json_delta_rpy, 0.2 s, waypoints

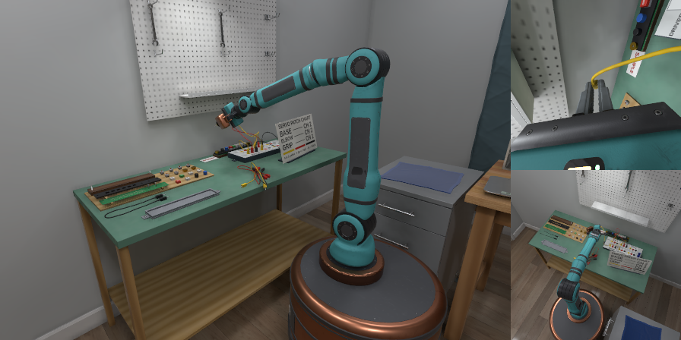R 792 84 970, 88 11 -46, -41 -31 -86, 10. Base. Camera -418 1000 1252, 68 -65 -34, -70 -72 -2

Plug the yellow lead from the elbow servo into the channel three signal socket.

{"arm": {"position": {"x": 7.2, "y": -7.0, "z": 30.0}, "rotation": {"roll": -9.8, "pitch": -7.9, "yaw": 3.7}, "grip": 0.06}, "base": {"forward": 0.1, "left": 0.0, "turn_left": 0.0}}
